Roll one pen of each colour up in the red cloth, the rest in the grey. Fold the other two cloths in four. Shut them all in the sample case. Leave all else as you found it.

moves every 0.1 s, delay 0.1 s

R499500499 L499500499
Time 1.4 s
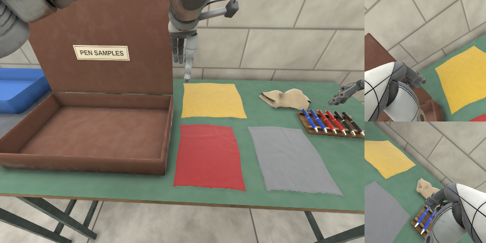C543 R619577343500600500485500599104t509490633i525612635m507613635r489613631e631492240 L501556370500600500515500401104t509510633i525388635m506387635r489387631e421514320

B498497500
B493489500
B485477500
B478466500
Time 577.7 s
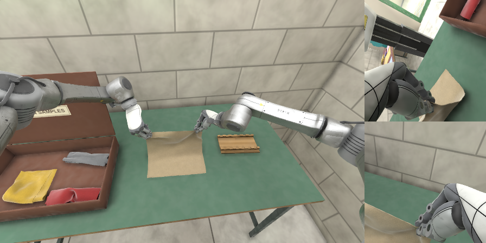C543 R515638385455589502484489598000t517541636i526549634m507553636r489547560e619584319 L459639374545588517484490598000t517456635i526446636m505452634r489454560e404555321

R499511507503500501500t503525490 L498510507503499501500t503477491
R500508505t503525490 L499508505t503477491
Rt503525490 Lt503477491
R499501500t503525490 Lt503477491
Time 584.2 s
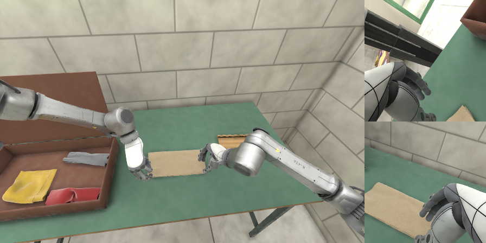C543 R521647345466594496484498599035t514525634i525576636m507576635r489543572e623617288 L464648337537592515484491598034t514475635i525424635m507424636r489456571e391548315

R499494502 L500494503
R499498501500500499500 L500498501500500501500
hold
hold
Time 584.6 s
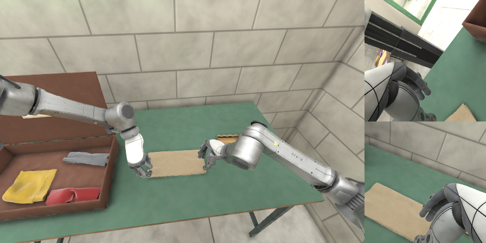C543 R520645346469595495484500599035t514525634i525576636m507576635r489543572e621615293 L464645339536592514484491598034t514475635i525424635m507424636r489456571e392545315

hold
hold
hold
R500501499
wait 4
L500500499502502498500
L499501500505505495500
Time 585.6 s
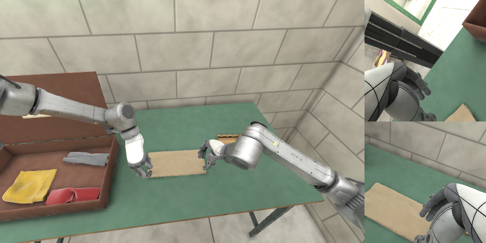C543 R520645346469595495484500599035t514525634i525576636m507576635r489543572e621615293 L464645339536592514484491598034t514475635i525424635m507424636r489456571e392545315

L498502500508509492500
L497502501512513489500
L496501503516516486500
Re501500500 L494500504521519484500e472515480
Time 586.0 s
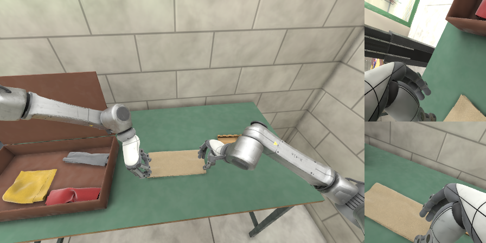C543 R520645346469595495484500599035t514525634i525576636m507576635r489543572e621615293 L464646340550584521497478598034t514475635i525424635m507424636r489456571e388547312

L492497505525522483500e468517476
L488494506529525484500e467516472
Re499500501 L485492506533527486500e466513468
L481489506537528488500e466512464
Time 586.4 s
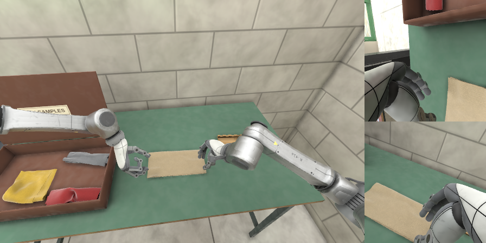C543 R521645346469595495484500599035t514525634i525576636m507576635r489543572e621615293 L461643343575560527519441578034t514475635i525424635m507424636r489456571e376553302

L476486506540530491500e465510458
L470484504543532496500e467506456
L466483501544532501500e469503453
L464484498544532506500e472502452
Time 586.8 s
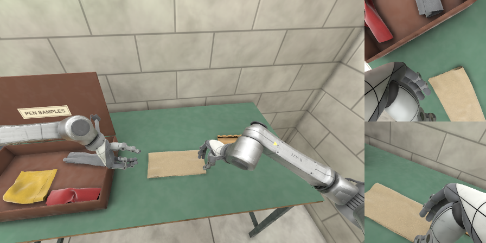C543 R521646346469595495484500599035t514525634i525576636m507576635r489543572e621614293 L450636344590539518536408518034t514475635i525424635m507424636r489456571e362557285

L461483496543532511500e476496453
L460484494541532516500e480493454
Re500501500 L460484493539531520500e483490456
L461485492536529523500e487488460
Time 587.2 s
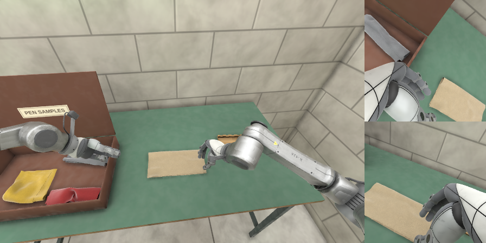C543 R521645346469595495484500599035t514525634i525576636m507576635r489543572e621615293 L433629342586551502544429445034t514475635i525424635m507424636r489456571e352556265

L464486492531527524500e490488464
L467488492526525524500e493488469
L471489493522521523500e495488473
L476490494518518520500e497486479
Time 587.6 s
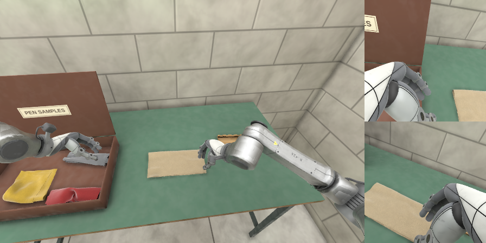C543 R521645346469595495484500599035t514525634i525576636m507576635r489543572e621615293 L417624338562579501532475409034t514475635i525424635m507424636r489456571e348550249

L482492494514514517500e498489483
L486494496510510513500e499493488
L492497497506506507500
L497499499502503503500
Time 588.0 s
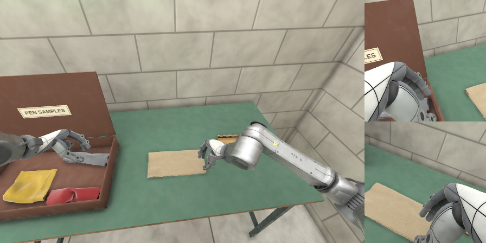C543 R520645346469595495484500599035t514525634i525576636m507576635r489543572e621615294 L409621337543590507517499402034t514475635i525424635m507424636r489456571e347546241

hold
hold
hold
hold
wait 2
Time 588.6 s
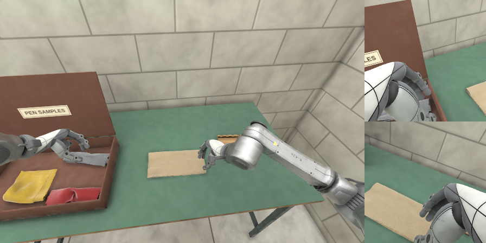C543 R520645346469595495484500599035t514525634i525576636m507576635r489543572e621615293 L409621337542591506516500401034t514475635i525424635m507424636r489456571e347545241

L501500498
hold
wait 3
R497502500499500500500
R489505502498500500500e491501511 L501501499
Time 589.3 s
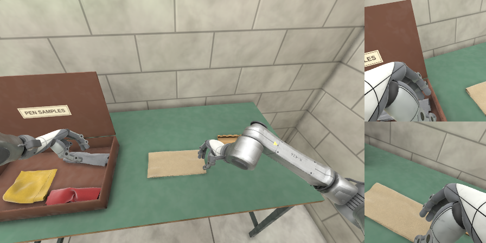C543 R521645346469595495484500599035t514525634i525576636m507576635r489543572e621615293 L409621337542591506516500401034t514475635i525424635m507424636r489456571e347545240

R479508504496499501500e484502520
R469510506494498501500e476501528
R459512506493497500500e468500535
R452513505492497499500e460496541
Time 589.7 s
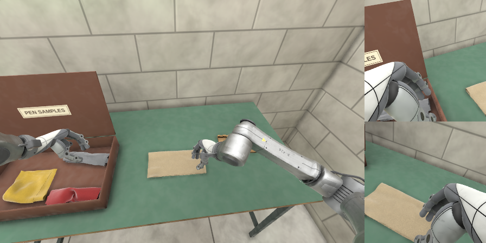C543 R512648348469594489483506598035t514525634i525576636m507576635r489543572e614615301 L409621337542591506516500401034t514475635i525424635m507424636r489456571e347545241

R446515503492496497500e453492545
R443516501492495494500e445485548
R443516500494495491500e439478549
R445515500497496488500e435472547
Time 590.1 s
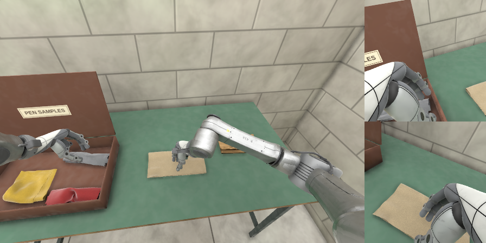C543 R490655348475594476477519596035t514525634i525576636m507576635r489543572e594612319 L409621337542591506516500401034t514475635i525424635m507424636r489456571e347545241

R450514502500496486500e431466542
R458512506503497484500e431459536
R467508510506498482500e432455529
R475504516509499482500e434454521 L501500499
